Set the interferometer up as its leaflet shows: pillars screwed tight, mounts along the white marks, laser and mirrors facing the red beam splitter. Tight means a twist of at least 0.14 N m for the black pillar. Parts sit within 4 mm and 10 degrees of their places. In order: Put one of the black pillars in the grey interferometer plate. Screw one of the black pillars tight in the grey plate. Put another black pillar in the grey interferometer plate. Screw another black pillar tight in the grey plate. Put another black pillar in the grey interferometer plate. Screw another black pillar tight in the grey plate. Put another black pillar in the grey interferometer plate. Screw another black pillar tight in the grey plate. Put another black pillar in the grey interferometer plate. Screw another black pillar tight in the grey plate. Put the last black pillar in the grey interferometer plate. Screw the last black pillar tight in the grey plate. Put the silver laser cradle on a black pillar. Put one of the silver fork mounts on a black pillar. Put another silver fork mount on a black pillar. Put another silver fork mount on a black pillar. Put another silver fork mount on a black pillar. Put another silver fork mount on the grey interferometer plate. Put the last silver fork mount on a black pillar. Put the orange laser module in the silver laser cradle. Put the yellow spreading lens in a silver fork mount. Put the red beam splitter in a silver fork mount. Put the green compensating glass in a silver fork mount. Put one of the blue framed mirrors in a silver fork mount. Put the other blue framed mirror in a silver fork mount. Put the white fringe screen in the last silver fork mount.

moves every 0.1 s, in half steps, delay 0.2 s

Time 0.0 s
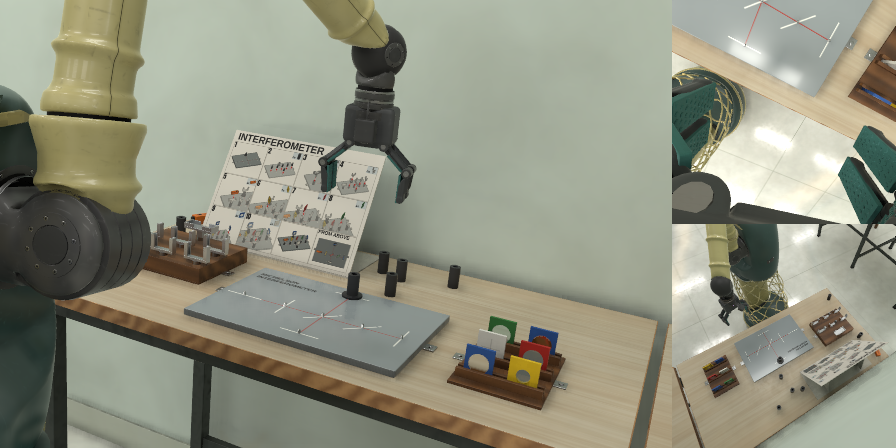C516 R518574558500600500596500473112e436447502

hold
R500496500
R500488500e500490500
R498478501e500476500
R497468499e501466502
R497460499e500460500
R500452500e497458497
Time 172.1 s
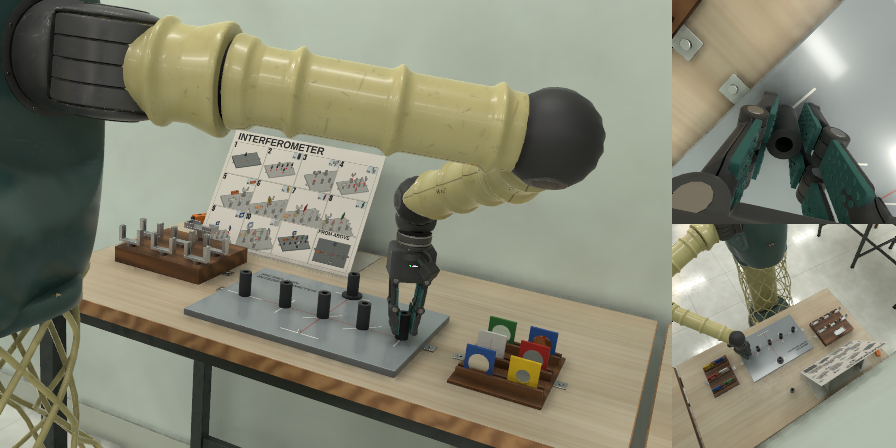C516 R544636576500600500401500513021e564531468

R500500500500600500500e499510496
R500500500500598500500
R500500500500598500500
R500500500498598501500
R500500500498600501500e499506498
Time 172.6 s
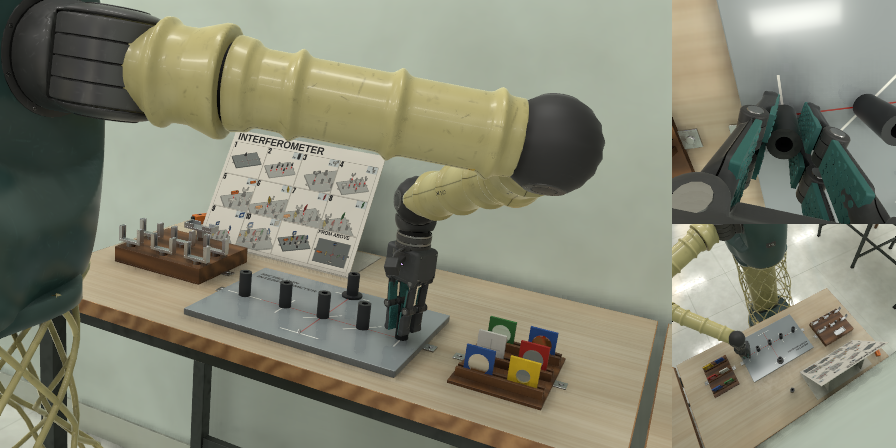C516 R544636576500600500453500588021e564532467

R500500500500600500500
R500500500499598498500
R500498500498598501500e499506498
R500498500500600500500
R500498500500600500500
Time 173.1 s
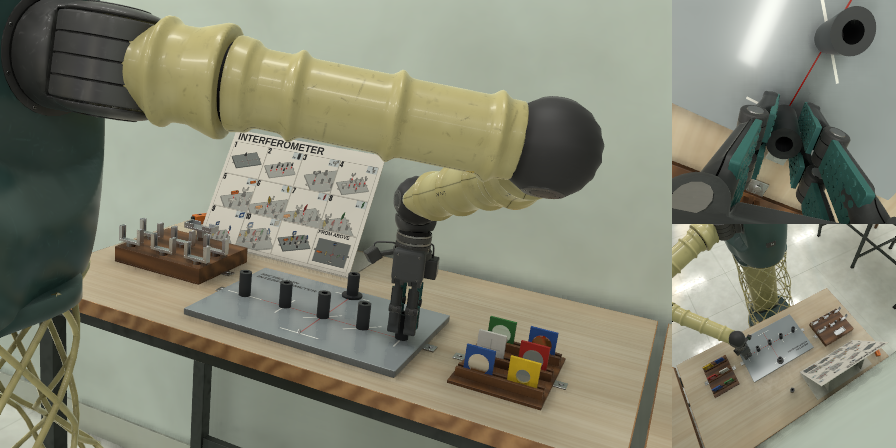C516 R544636576500600500544500590021e564534467

R500498500498586501500e499508498
R500498500497548499500
hold
R500498500500502500500
hold
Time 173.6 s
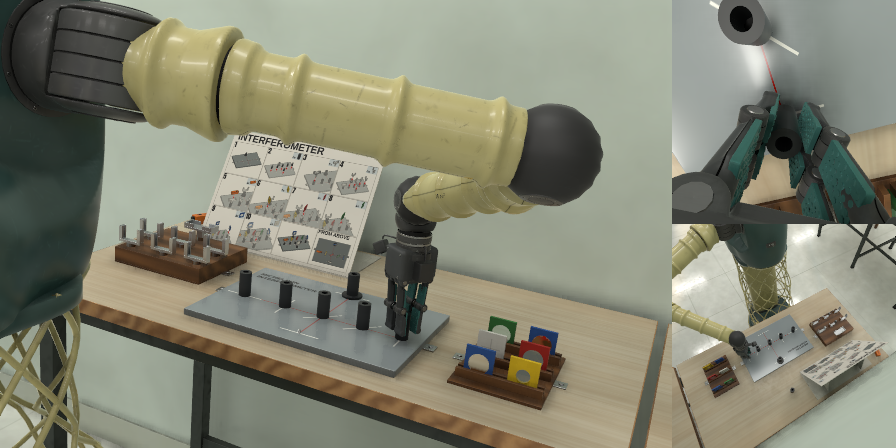C516 R544636576500600500587500549021e563535466

hold
R500498500500456500514
R500498500500414500513
R498500501500400500500
R498500501500400500500e501496502
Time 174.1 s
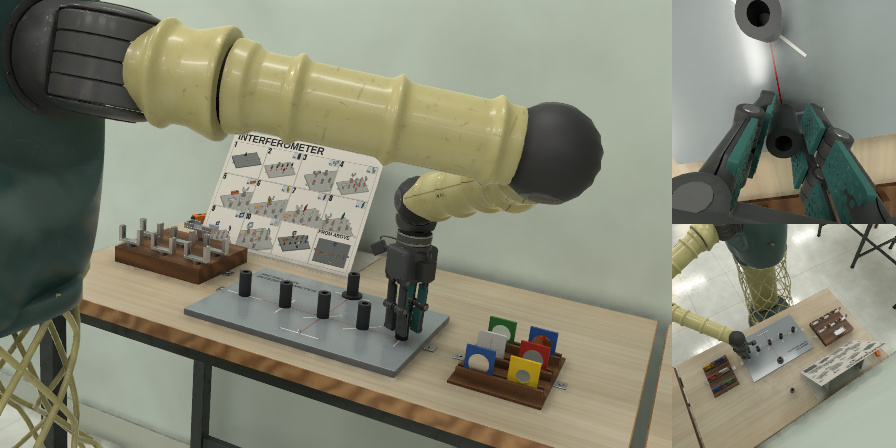C516 R544636576500600500567500574034e563534467

R498500501500402500500
R498498501500402500500
R498498501502400499500e500498500
R498498501500400500500
R497500499500402500500
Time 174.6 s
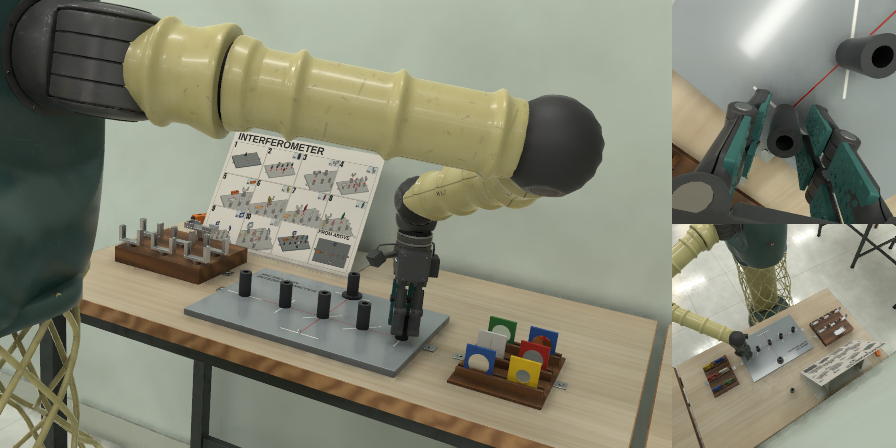C516 R544636577500600500479500598034e564533467

R498500501500402500500
R498498501500400500500e500500500
R498498501500400500500
R499500498500402500500
R500498500500402500500
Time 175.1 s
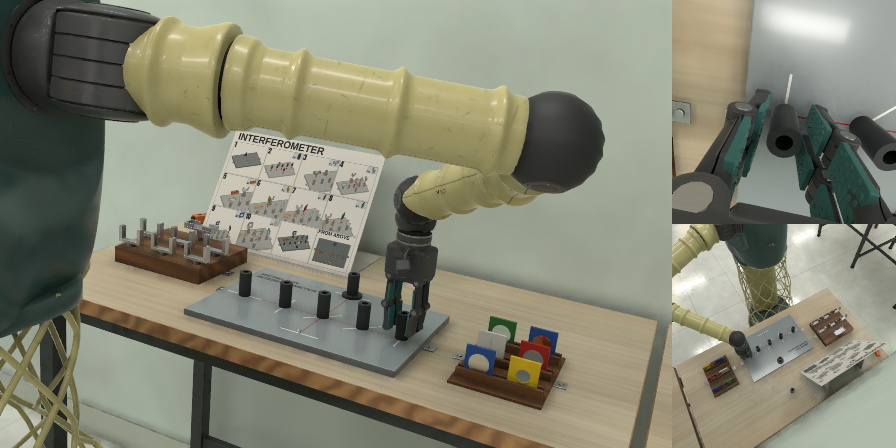C516 R544636576500600500408500539034e564532468

R498498501500402500500
R498498501500402500500e500498500
R498500501500400500500
R500500500500400500500
R500500500500402500500e501496502
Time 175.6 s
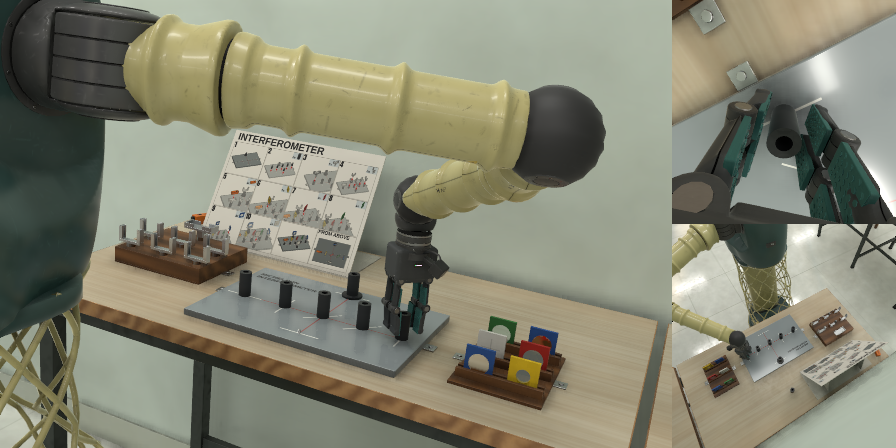C516 R544636576500600500410500457034e564530469

R498500501500402500500
R498498501500400500500
R500496500500402500500e500496500
R500500500500402500500
R500500500500402500500
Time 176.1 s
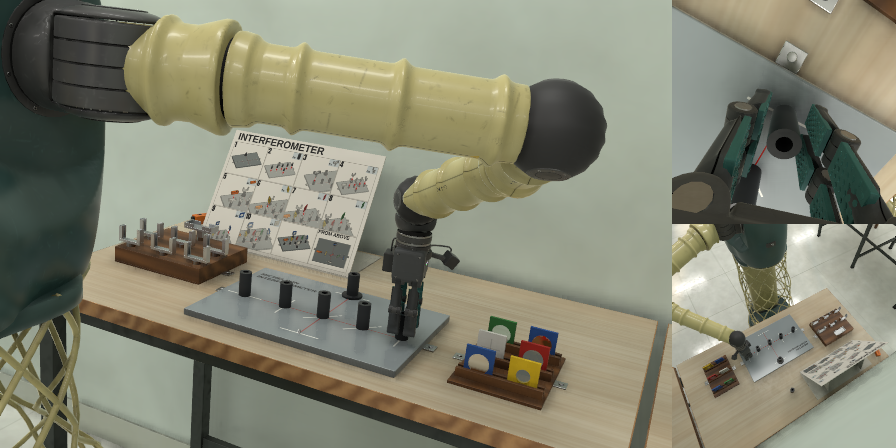C516 R544636576500600500492500400034e564528469

R498498501500402500500e501494502
R498498501500402500478
R498500501500454500500
R498500501500536500500
R499500498500584500500e499510496
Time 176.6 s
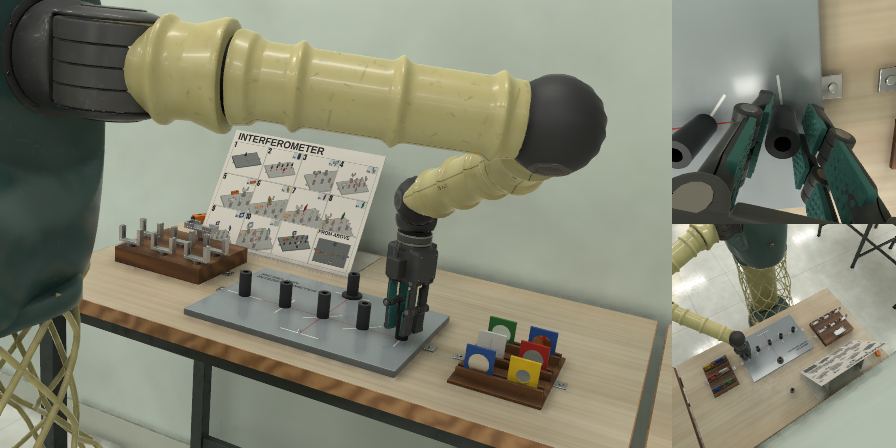C516 R544636577500600500565500424022e564527470

R500500500500598500500
R500500500500600500500
R498500501500600500500e499506498
R498500501498598501500
R500500500500598500500
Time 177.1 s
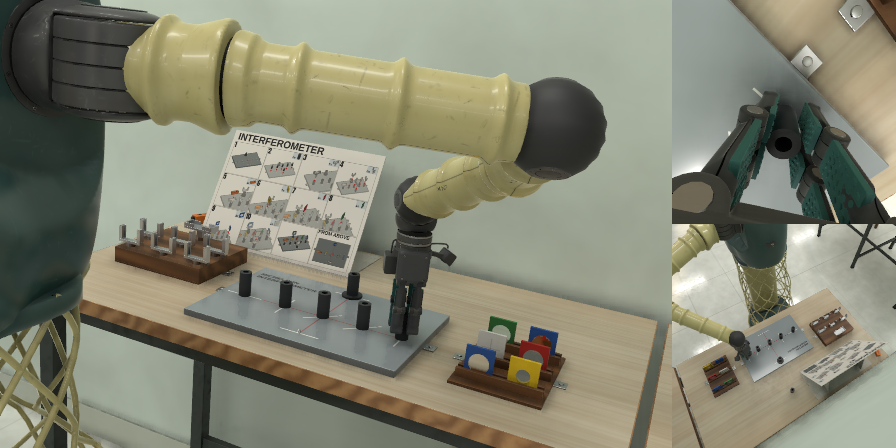C516 R544636576500600500492500400021e564528470

R500500500500600500500e499510496
R500500500500600500500
R500500500500598500500
R500500500498598501500
R500500500500600500500e499506498
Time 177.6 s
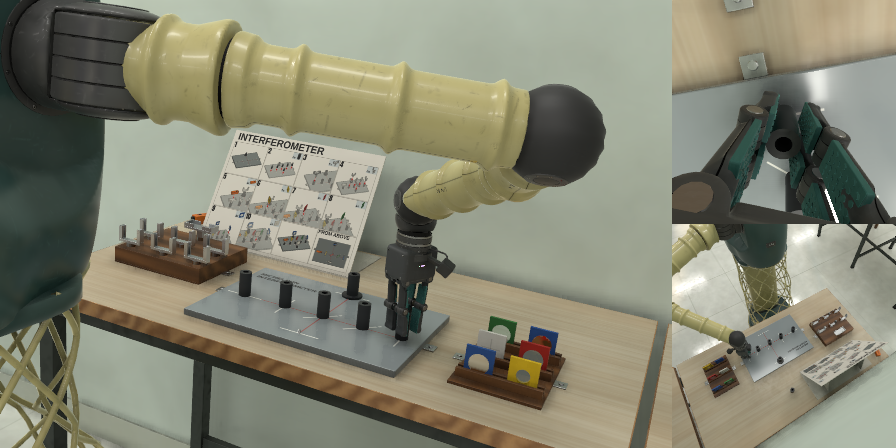C516 R544636576500600500414500448021e564530469

R500498500500600500500
R500498500500600500500e499510496
R500498500500600500500
R500498500500598500500
R500498500500598500500
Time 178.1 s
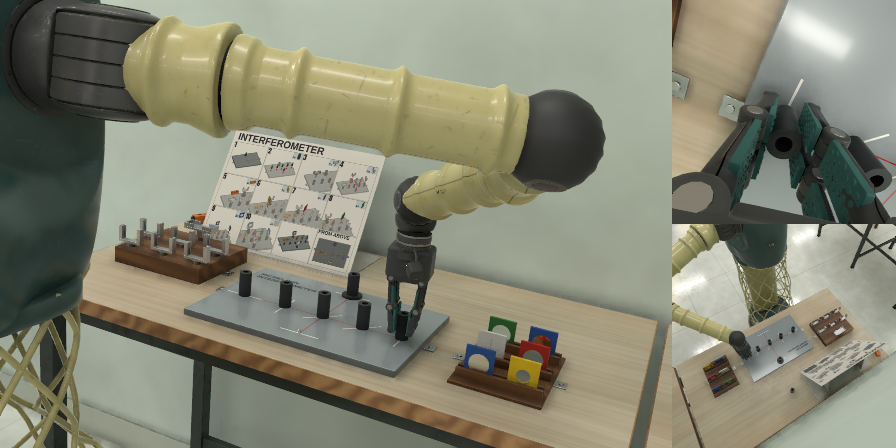C516 R544636576500600500408500540021e564531468

R500498500500600500500e499508496
R500498500498600501500
R500498500500598500500
R500498500500598500500
R500498500498600501500e499506498
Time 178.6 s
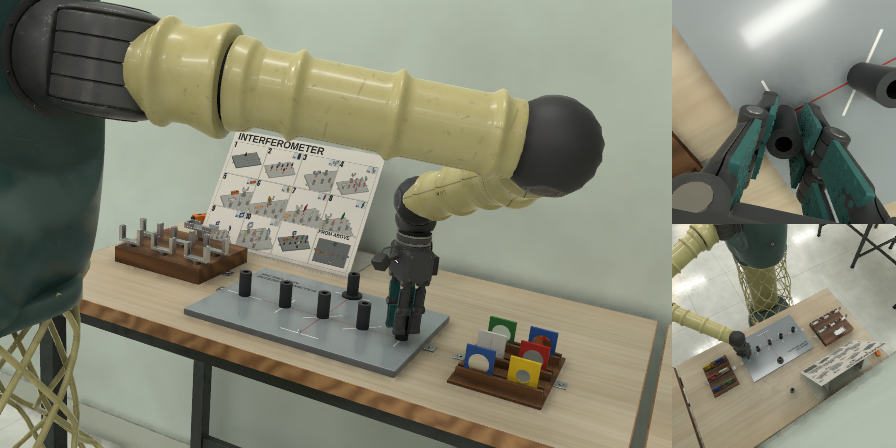C516 R544636576500600500488500599021e564533467

R500498500498600501500
R500498500498600501500
R500498500498598501500e499508498
R500498500498586501500
R500498500498548501500
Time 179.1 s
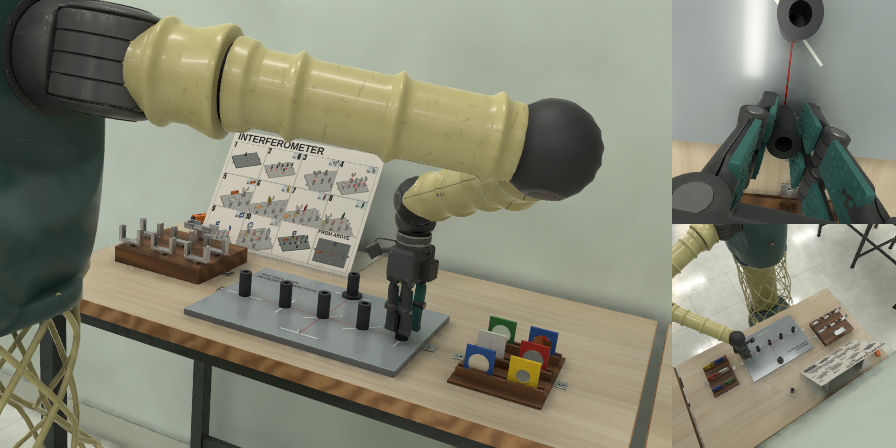C516 R544636577500600500574500567021e563534467

R500498500498514501500
hold
hold
R500498500500458500514
R500498500500416500512
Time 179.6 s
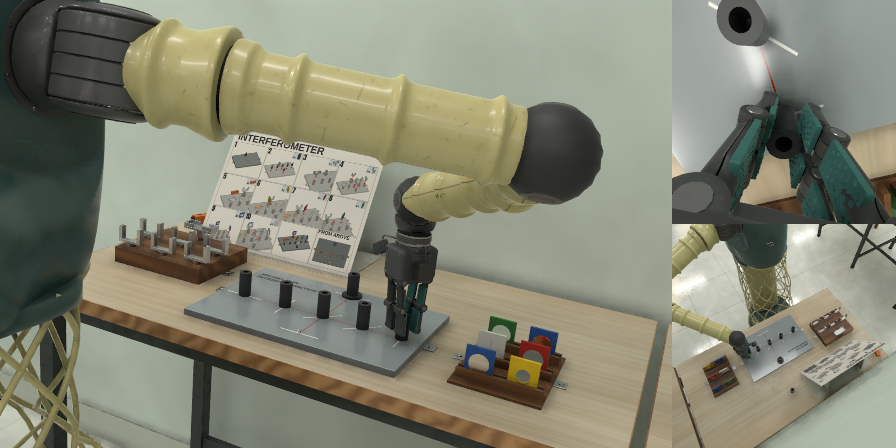C516 R544636577500600500587500549021e563535467

R499498498500400500500e500496500
R497500499500400500500
R498500501500402500500
R498500501500402500500e501496502
R498498501500400500500
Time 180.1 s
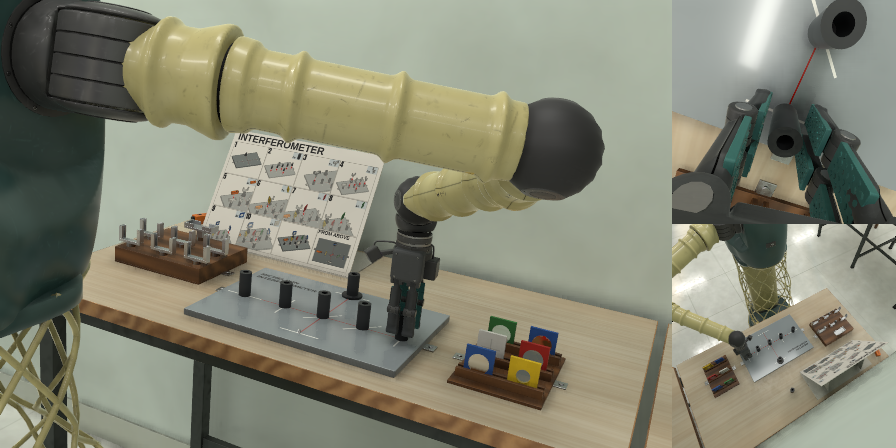C516 R544636576500600500517500599034e564533467

R497500499500400500500
R498498501500402500500e501496502
R499498503500402500500
R500498500500400500500
R500498500500400500500e500500500
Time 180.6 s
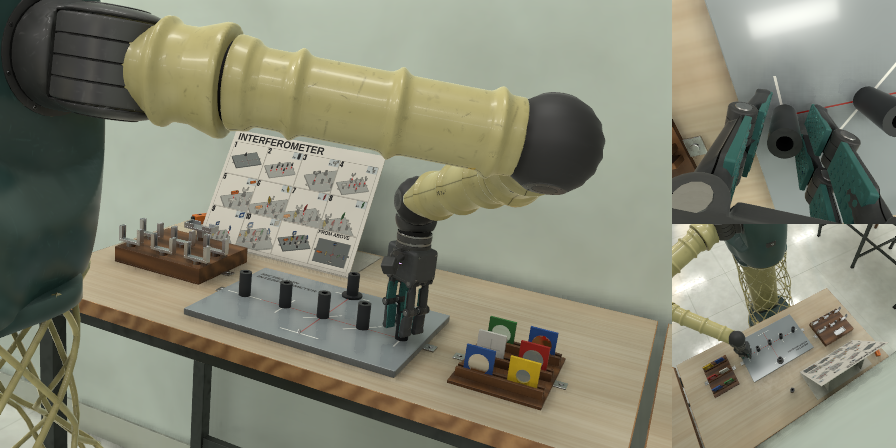C516 R544636576500600500430500571034e564532468

R498500501500402500500
R498500501500402500500
R498498501502400499500
R498498501502400499500
R499500498500402500500e500498500
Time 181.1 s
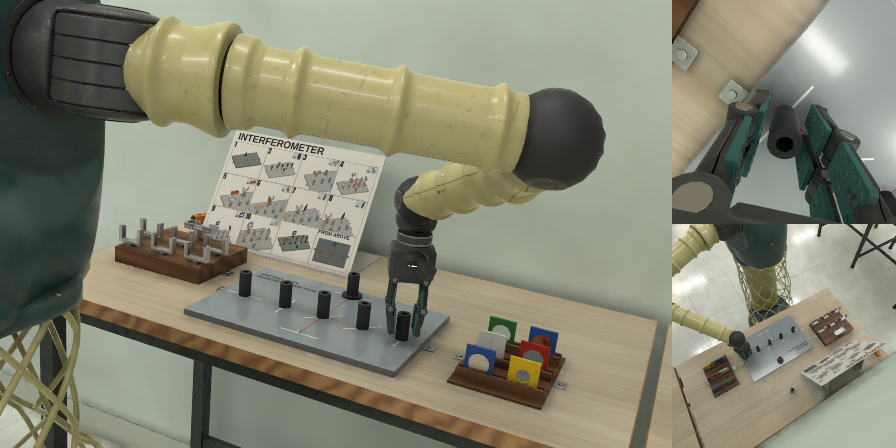C516 R544636576500600500400500493034e564531469

R500500500500402500500
R500500500500402500500
R498498501500402500500e500496506
R498498501500400500500
R498498501500400500500
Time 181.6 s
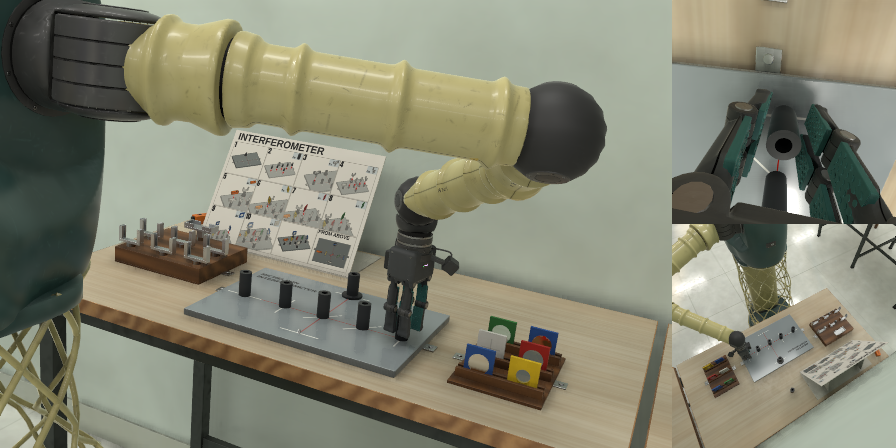C516 R544636576500600500456500410034e564529469

R498498501500402500500e501496502
R498500501500402500500
R500500500500400500500
R500498500500402500466e500498500
R497498499500454500500
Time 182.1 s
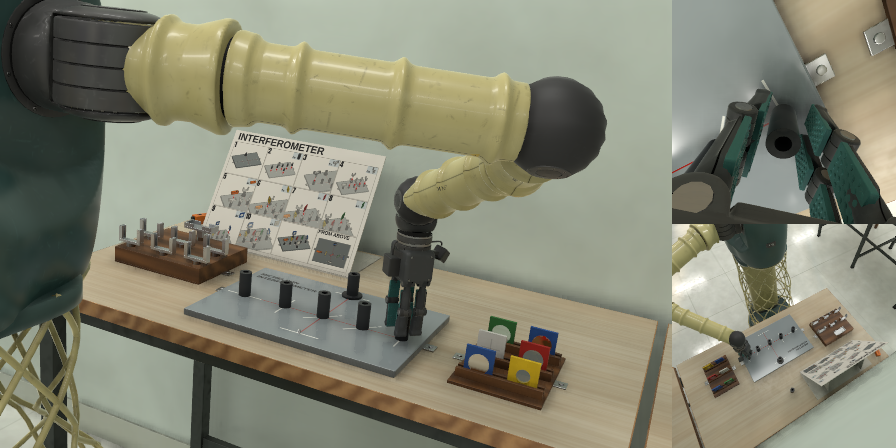C516 R544636577500600500548500412034e564527470

R497500499500536500500
R500500500499586498500
R500500500499600498500
R500500500500600500500e499510492
R500498500500600500500
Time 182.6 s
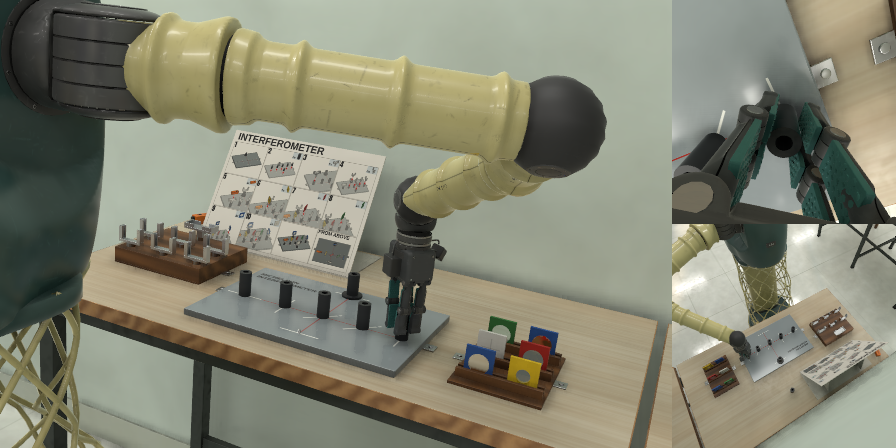C516 R543636576500600500529500404021e564527470

R500498500500600500500
R500498500500600500500
R500498500500600500500e499510496
R500498500498600501500
R500498500498600501500
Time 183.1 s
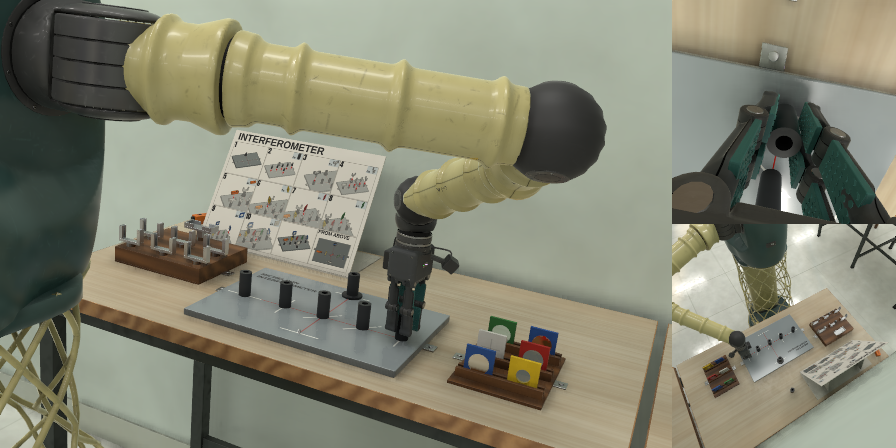C516 R544636577500600500431500428021e564530469

R500498500499600498500
R500498500499600498500e499506498
R500498500500598500500
R500498500500598500500
R500498500498600501500e499506498
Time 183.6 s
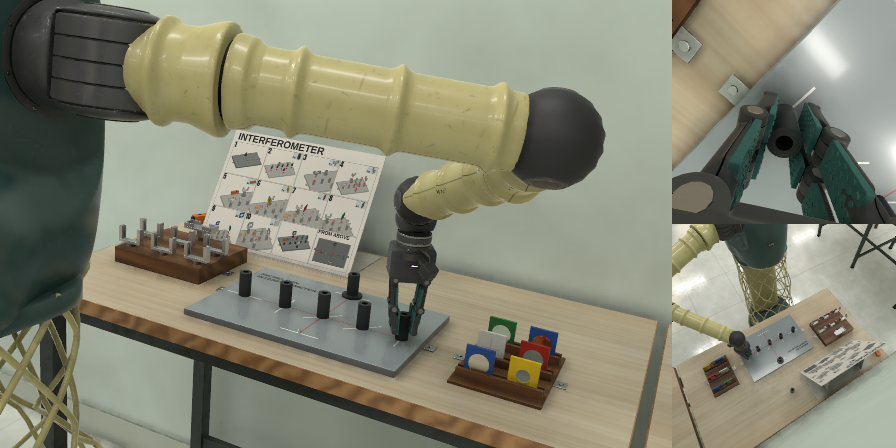C516 R544636577500600500401500515021e564531468

R500498500498600501500
R500498500500600500500
R500498500499600498500
R500498500499600498500e499512496
R500498500500602500500
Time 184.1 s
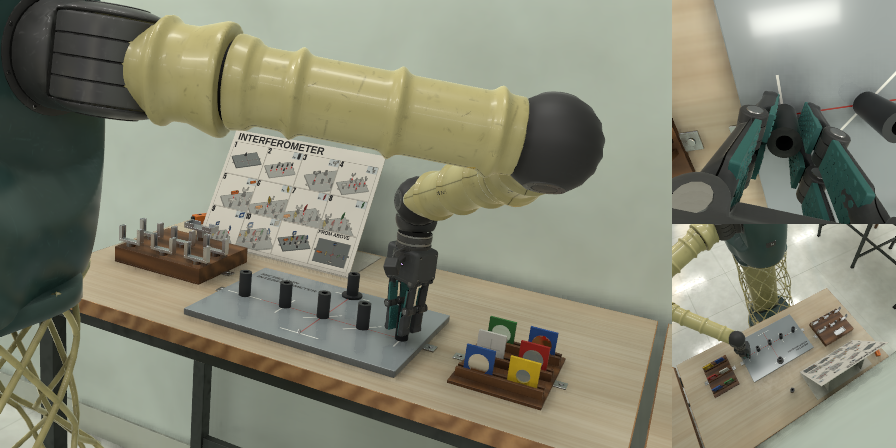C516 R544636576500600500455500589021e564532468

R500498500500602500500
R500498500500602500500
R498498501500602500500
R500500500500594500500e499508496
R500500500498582501500
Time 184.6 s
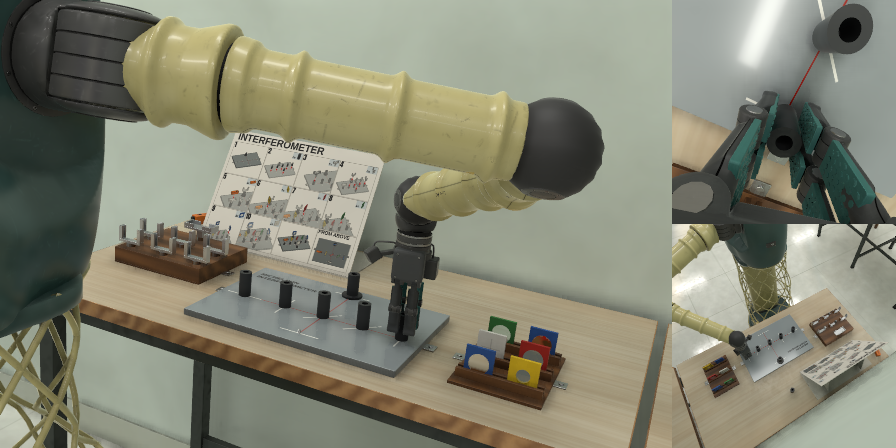C516 R544636576500600500538500592022e564533467

R500500500499564503500
R498498501500544500500
R500498500499528498500
R500498500499520498500
R500498500500516500500
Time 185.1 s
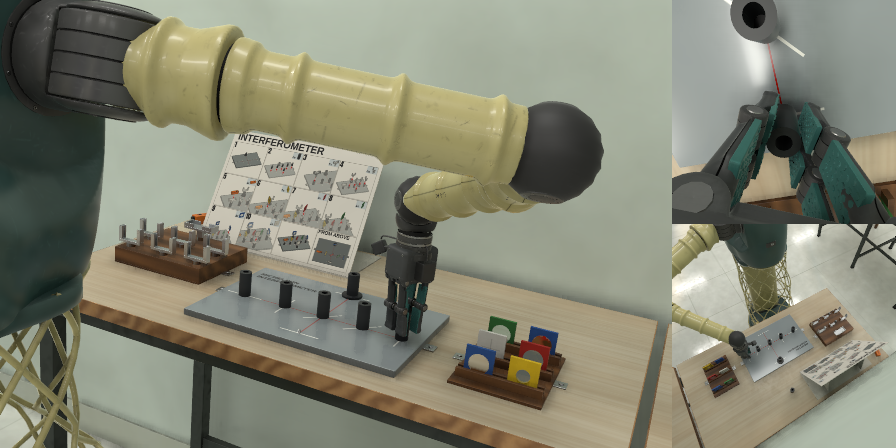C516 R544636576500600500583500555021e563534467

hold
hold
R500498500500508500500
R500498500500512500500
hold
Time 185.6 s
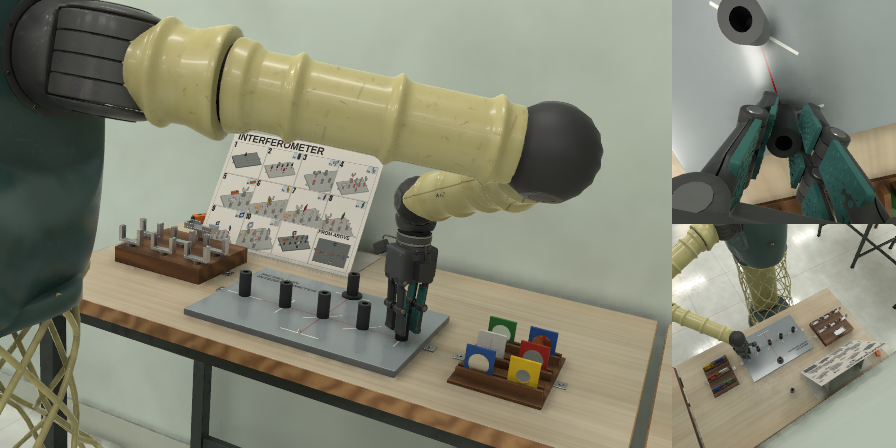C516 R544636576500600500588500548021e563534467

hold
R500498500500502500515
R500498500500502500513
hold
R498500501
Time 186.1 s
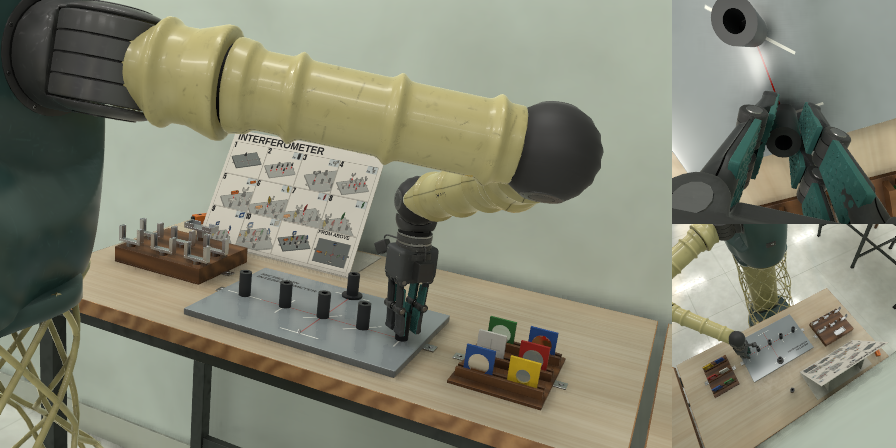C516 R544636576499600500589501545035e563534467

R496498501
R498482501
R498464501
R497450499
R499444504500496500500e500490487
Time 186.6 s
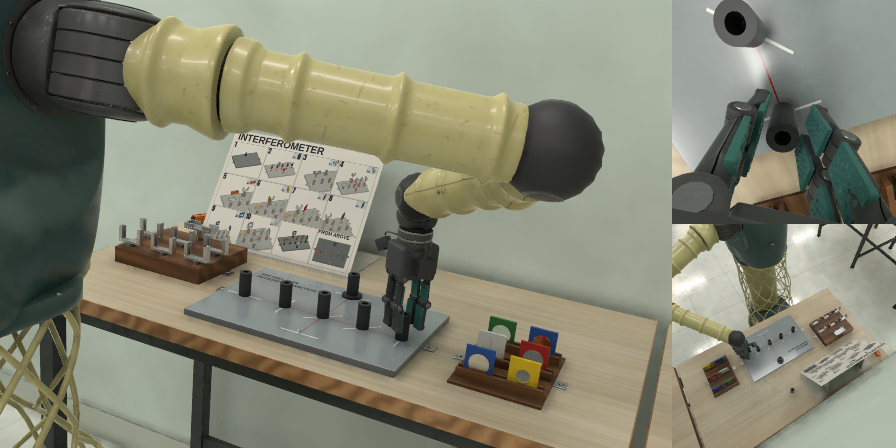C516 R544634577499600500589500545034e563534466

R502448529499474498500
R501460557500448500521
R503478582500428500500
R506492595499414498500
R506500600499408498500e499506600
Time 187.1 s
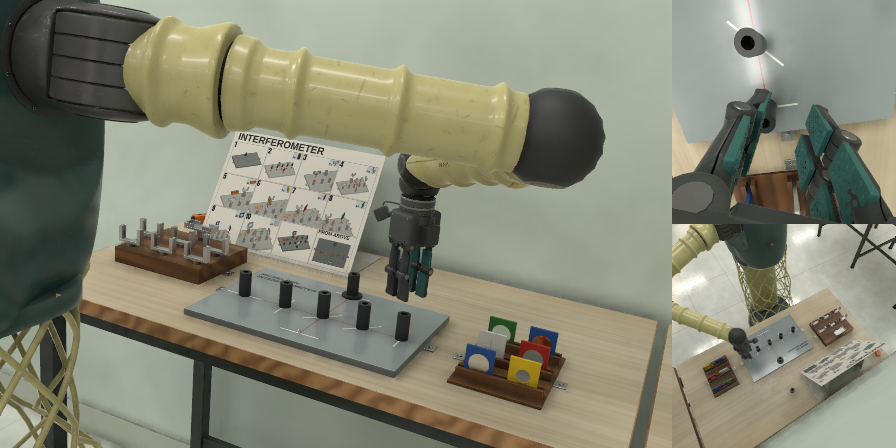C516 R545621588500600500568500573051e564530474

R506502602500408500500e495508599
R506506602500406500500e491508599
R506504602502406499500e487508596
R506504600502408499500e484504593
R507504597502408499500e480508588
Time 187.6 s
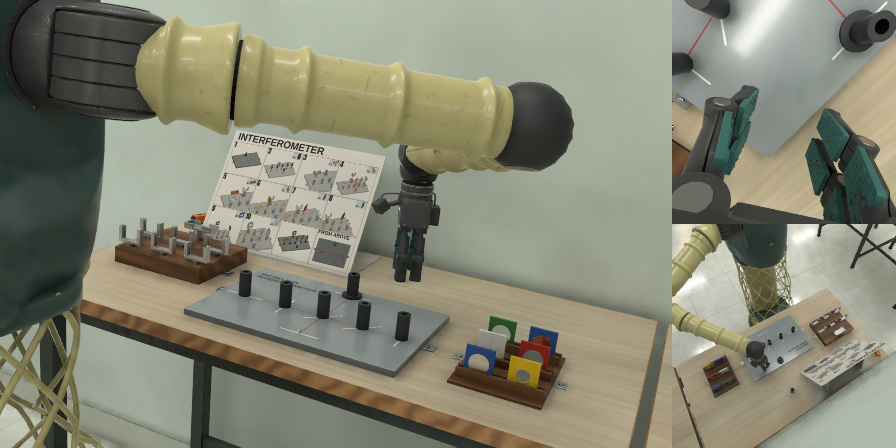C516 R547622613499600499495501600055e564532496

R507504597502410499500
R505506598502410499500
R505504598503410497500
R506504595503412497500
R507502591502416499500e462514584
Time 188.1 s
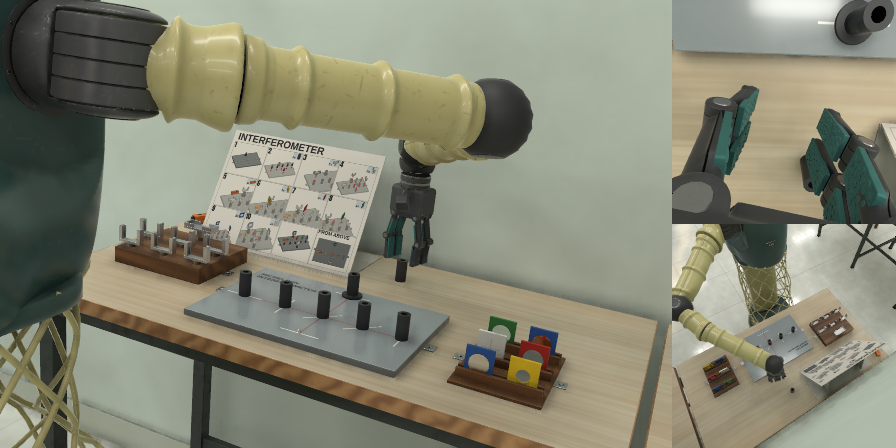C516 R549623640499600499420500560055e558533522

R506502583502424499500e462516577
R504504571502434499500e464510566
R504502552501452497500e471508549
R503500533501470497500
R501500515502486499500
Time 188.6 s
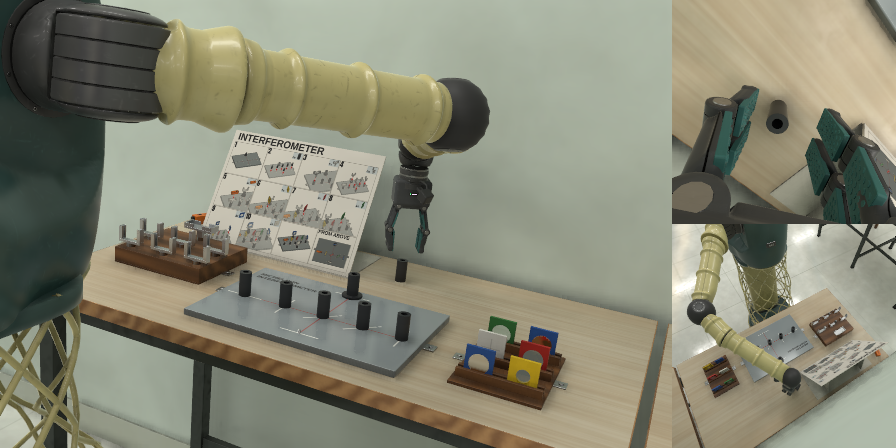C516 R551624662499600499400499492055e547536545

R501502502502496499500
hold
hold
R497512499
R497526499
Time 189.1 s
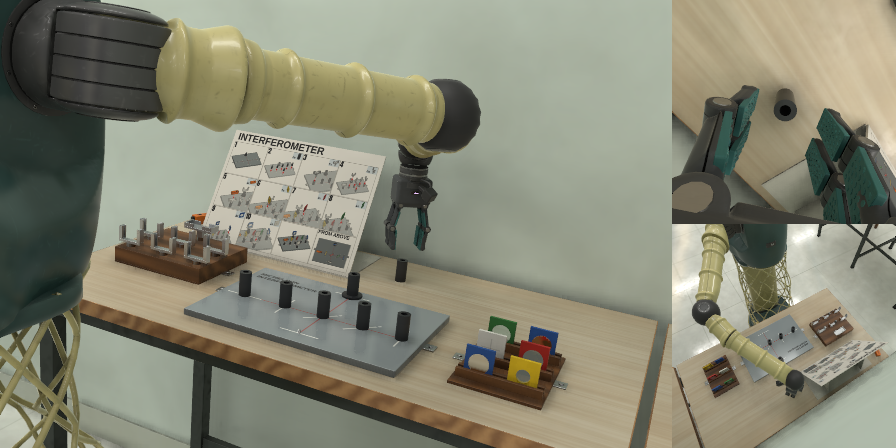C516 R551625665500600500402500482056e545537549

R499538498
R502542499
R500544500
R497542499
R497534499
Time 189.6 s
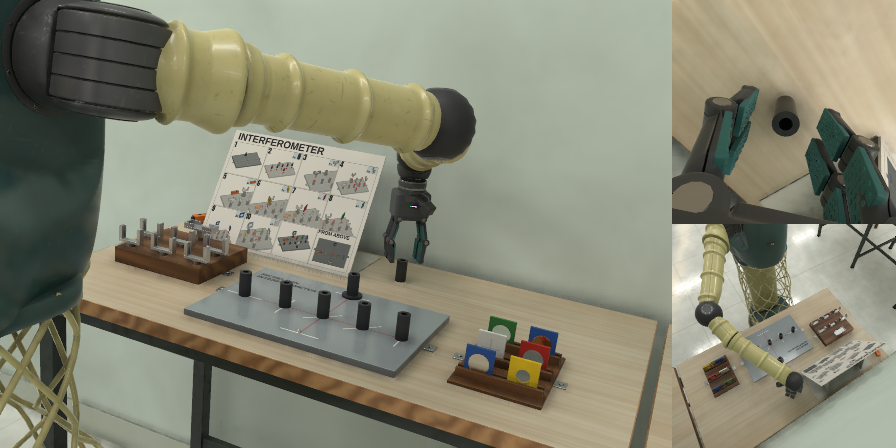C516 R552634665500600500402500483056e544541550

R500524500
R500514500
hold
hold
hold
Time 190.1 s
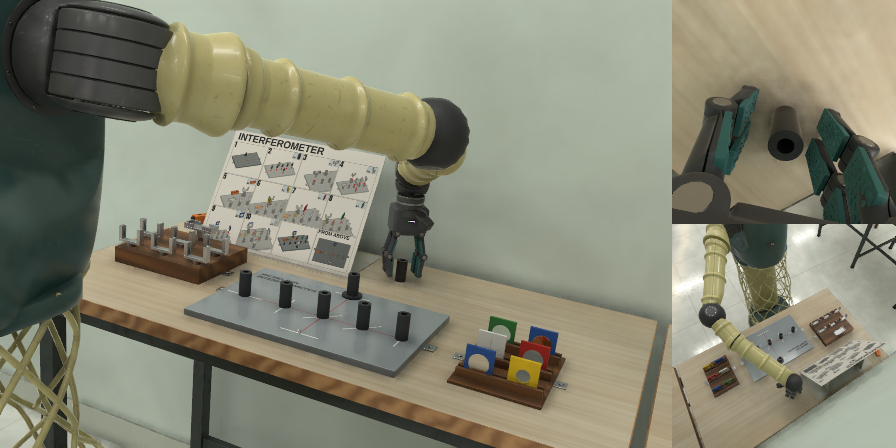C516 R552641665500600500402500483056e542545551

R498500501500500500460
R498500501500500500460
R498500501500500500460
R500498500500500500470
hold
hold
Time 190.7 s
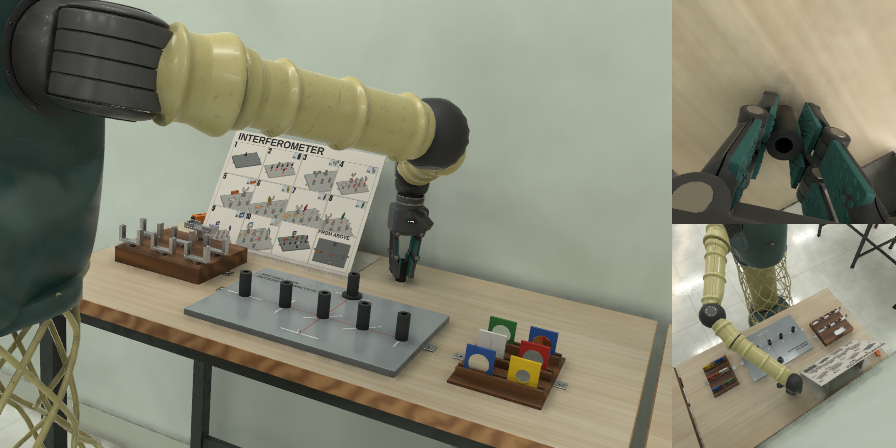C516 R551641665500600500402500483021e542545551

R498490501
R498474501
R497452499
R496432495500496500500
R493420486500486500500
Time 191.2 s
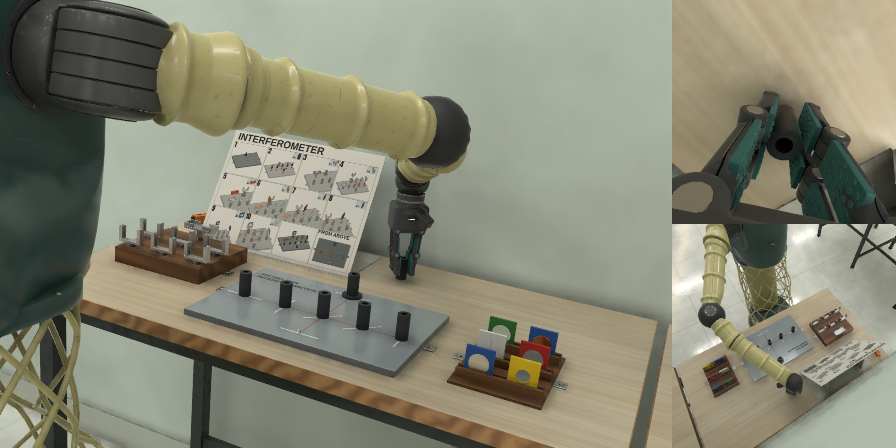C516 R551637665500600500402500482021e543542550

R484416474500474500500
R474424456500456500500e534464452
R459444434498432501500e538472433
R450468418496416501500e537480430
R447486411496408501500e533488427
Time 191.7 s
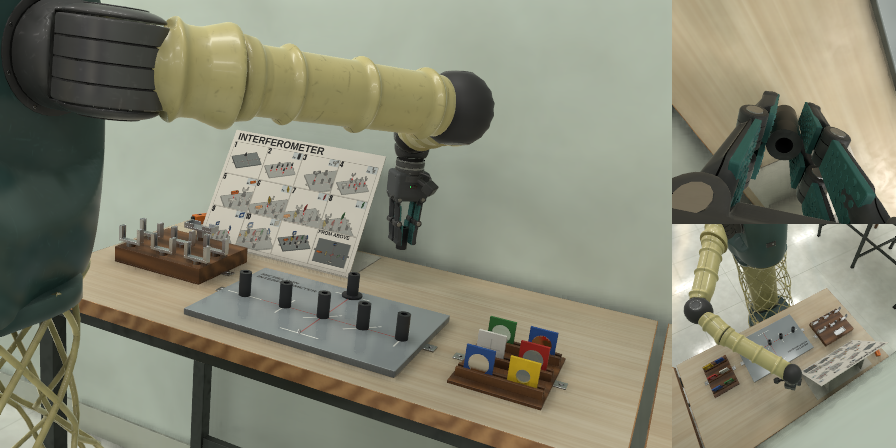C516 R548618659501600501407501463022e549532542

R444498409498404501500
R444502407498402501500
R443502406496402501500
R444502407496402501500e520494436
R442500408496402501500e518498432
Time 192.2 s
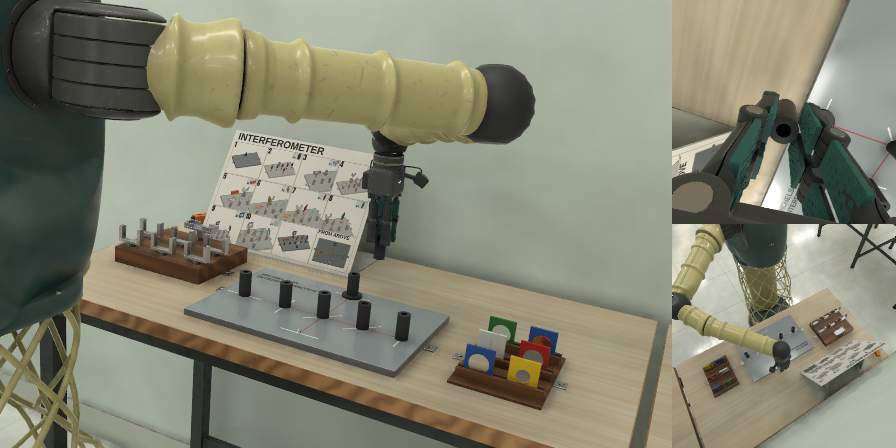C516 R532614633501600501478501403021e560527517

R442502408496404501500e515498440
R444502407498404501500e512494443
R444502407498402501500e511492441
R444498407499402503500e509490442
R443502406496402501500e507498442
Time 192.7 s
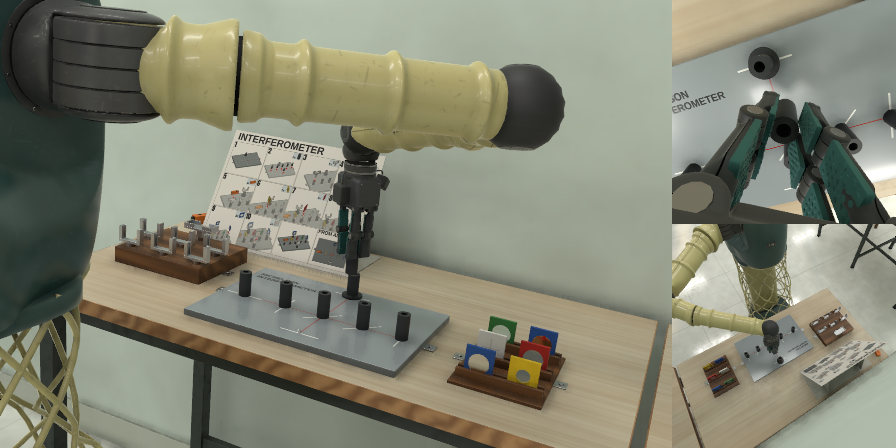C516 R516614608501600501564500423021e564526500

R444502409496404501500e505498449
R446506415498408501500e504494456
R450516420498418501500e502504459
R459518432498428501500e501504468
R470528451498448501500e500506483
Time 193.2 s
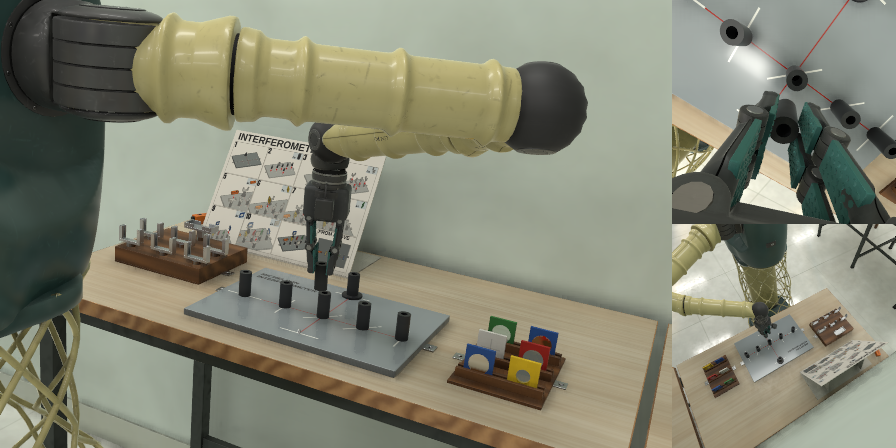C516 R501615583501600501600499503021e565525486

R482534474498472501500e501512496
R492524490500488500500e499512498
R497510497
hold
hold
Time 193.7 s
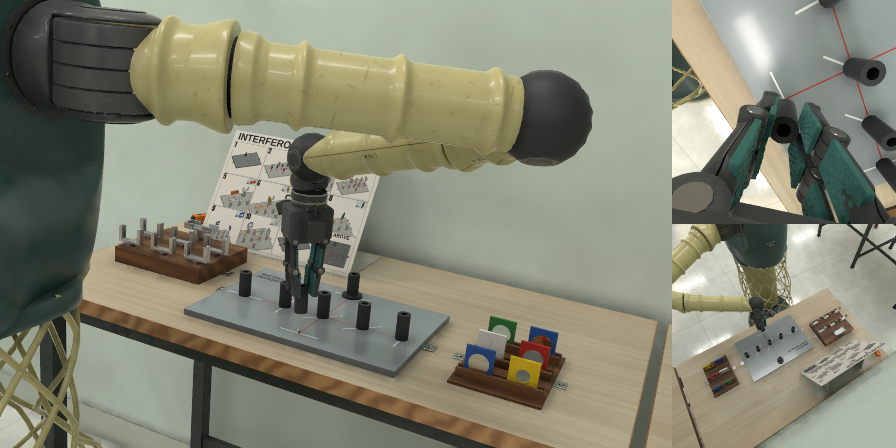C516 R496622574500600500593500536021e565527483

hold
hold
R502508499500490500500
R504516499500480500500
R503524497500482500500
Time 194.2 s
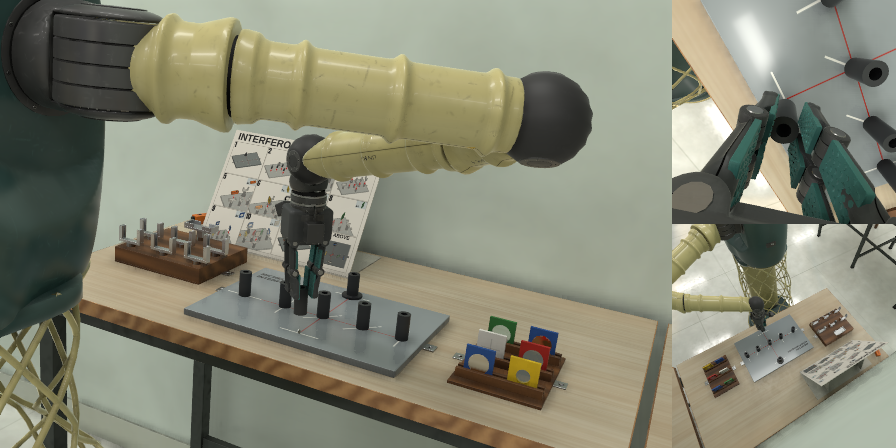C516 R496622574500600500593500537021e565527483

R502528499500490500500
R500524500500496500500
R498520501
R498518501
R498514501500506500500
